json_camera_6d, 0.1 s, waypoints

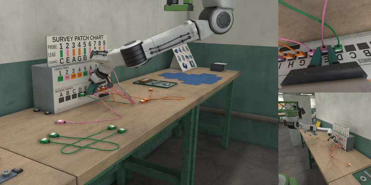R -268 -5 1538, -51 72 47, -51 19 -84, 24. Base. Camera 449, 2 -97 -24
{"arm": {"position": [-0.268, -0.005, 1.538], "rotation": [0.694, 0.670, -0.263, -0.506, 0.194, -0.840], "gripper": 0.024}, "base": [0.000, 0.000, 0.000]}

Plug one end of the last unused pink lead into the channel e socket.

{"arm": {"position": [-0.283, -0.008, 1.545], "rotation": [0.692, 0.671, -0.266, -0.515, 0.200, -0.834], "gripper": 0.014}, "base": [-0.001, 0.000, 0.000]}
